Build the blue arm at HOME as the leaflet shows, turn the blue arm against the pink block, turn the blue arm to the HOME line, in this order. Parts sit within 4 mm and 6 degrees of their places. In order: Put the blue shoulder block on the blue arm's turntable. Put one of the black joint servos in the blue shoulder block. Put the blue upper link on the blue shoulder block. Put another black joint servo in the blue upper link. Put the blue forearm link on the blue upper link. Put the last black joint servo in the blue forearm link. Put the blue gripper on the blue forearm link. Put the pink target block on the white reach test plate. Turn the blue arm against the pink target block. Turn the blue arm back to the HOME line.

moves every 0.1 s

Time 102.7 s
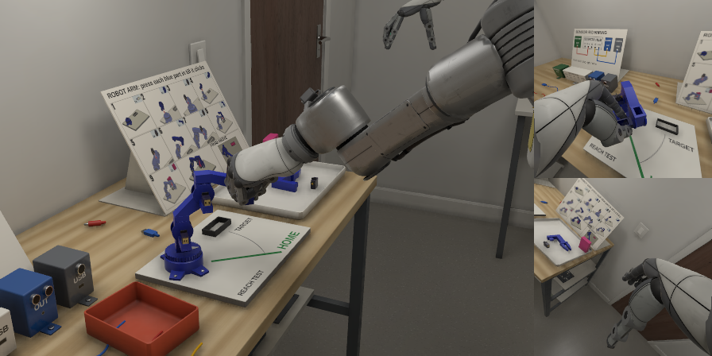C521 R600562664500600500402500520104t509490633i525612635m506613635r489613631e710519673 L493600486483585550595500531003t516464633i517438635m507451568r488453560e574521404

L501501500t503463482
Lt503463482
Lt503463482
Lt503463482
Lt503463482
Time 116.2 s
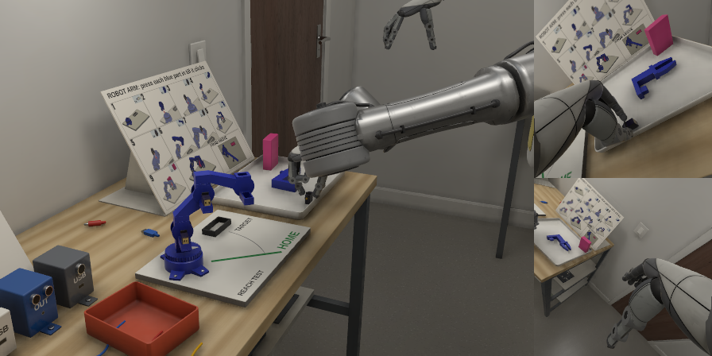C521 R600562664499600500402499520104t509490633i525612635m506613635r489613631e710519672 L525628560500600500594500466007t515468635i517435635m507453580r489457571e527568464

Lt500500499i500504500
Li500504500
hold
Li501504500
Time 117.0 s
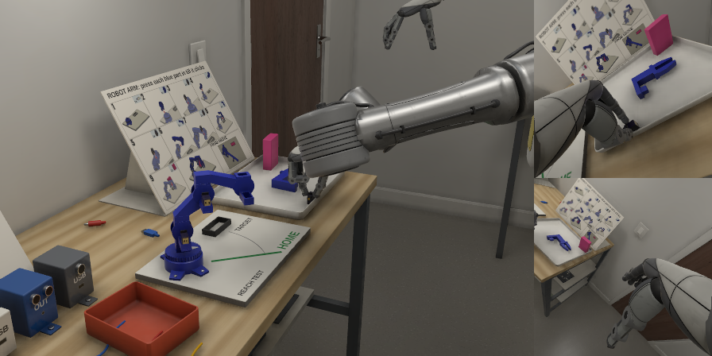C521 R600562664499600500402500520104t509490633i525612635m506613635r489613631e710519672 L525628560500600500594500466005t515469634i518443636m507453580r489457571e527568464

Lt501491498i501507497m500500497r500500497
Lt501487497i502508496
Lt501488497m500500496r500500497
Lt501488497i501508497m500500497r500500497
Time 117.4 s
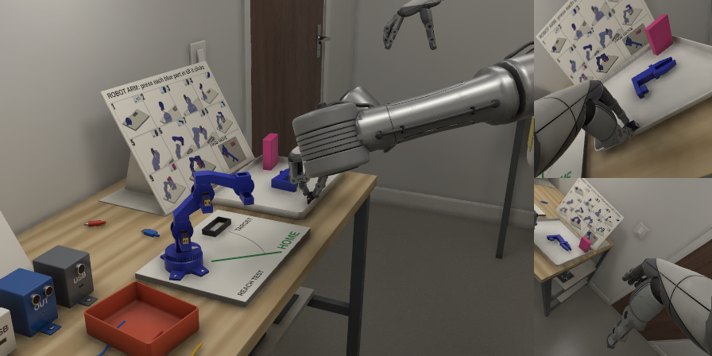C521 R600562664499600500402499520104t509490633i525612635m506613635r489613631e710519672 L525628560500600500594500466002t516467634i519444635m507453577r489457568e527568464

Lt501489497m500500497r500500497
Lt501489497m500500497r500500497
Lt501489497m500500497r500499497
Lt501489498m500500497r500499497
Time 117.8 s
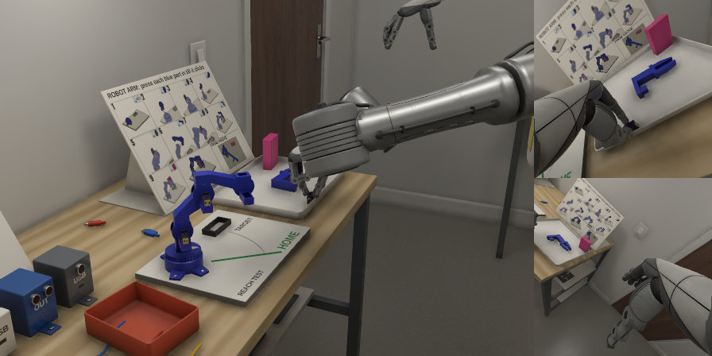C521 R600562664499600500402499520104t509490633i525612635m506613635r489613631e710519672 L525628560500600500594500466002t516467634i518444635m507453573r489456564e527568464

Lt501489498m500500497r500499497
Lt501489497m500500497
L500498499t501489497m500500497r500499498
L500488499t501489497m500499498e497488500
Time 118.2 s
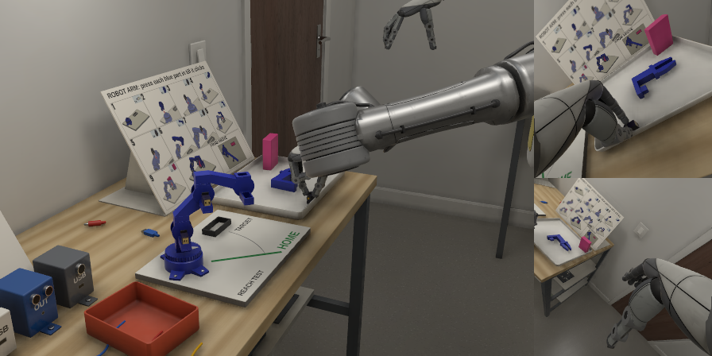C521 R600562664499600500402500520104t509490633i525612635m506613635r489613631e710519672 L525628560500600500594500466002t516466634i518443635m507452569r489455561e527568464

L500478499t500490497m500499498r500498499e496482500
L501481499t500490497e498489502
Lt500490497
Lt500490497
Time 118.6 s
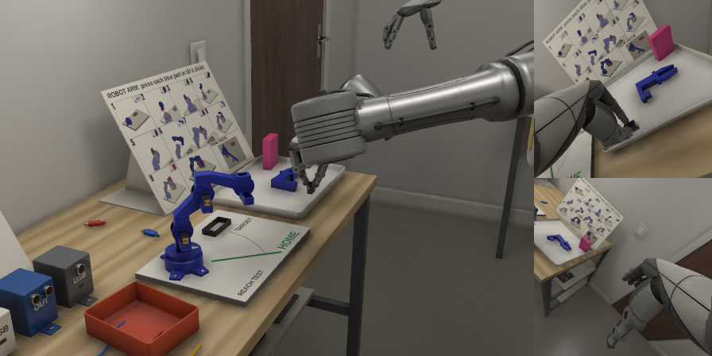C521 R600562664499600500402499520104t509490633i525612635m506613635r489613631e710519672 L525622560500600500594500466002t516466634i518443635m507451568r489453560e526564464

Lt500490497
L500500499500501500500t500490497
L498500500500504500500t500490497
L495501501500508500500t500490497
L491502502500512499500t500490497
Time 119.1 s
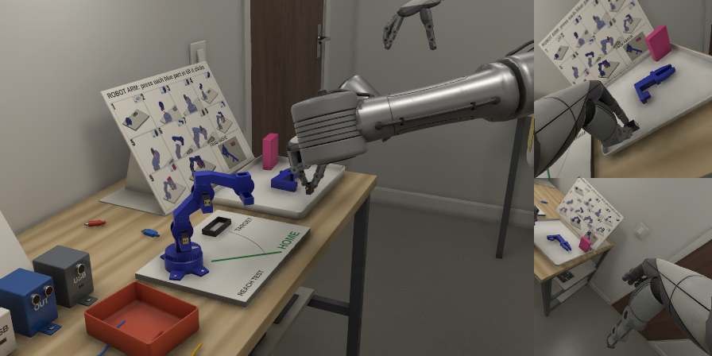C521 R600562664499600500402499520104t509490633i525612635m506613635r489613631e710519672 L524623560500600500592500460002t516466634i518443635m507451568r489453560e527563463

L489504503500515498500t500490497
L489504504500517498500t500490497
L489504504501517499500t500490497
L490506503501514499500t500490497
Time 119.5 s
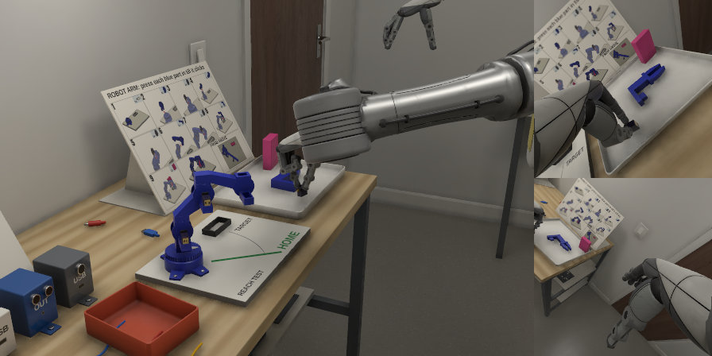C521 R600562664499600500402499520104t509490633i525612635m506613635r489613631e710519672 L519625562502600499580497440002t516466634i518443635m507451568r489453560e527561459

L493508501501511499500t500490497
L496508500t500490497e500498499
L499506499500502500500t499493498i501507497e500502501
L501503499t500498499i501502499e500503501
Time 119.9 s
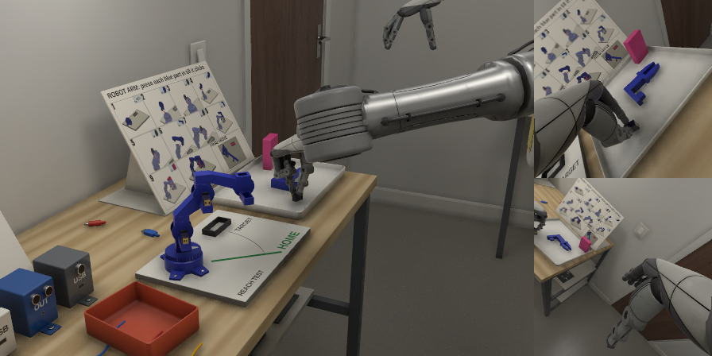C521 R600562664499600500402500520104t509490633i525612635m506613635r489613631e710519672 L517628563503600498574497433002t516466634i518443635m507451568r489453560e528561458

Lt500501500i500499500e500502501
hold
hold
Lt500501500i500499500
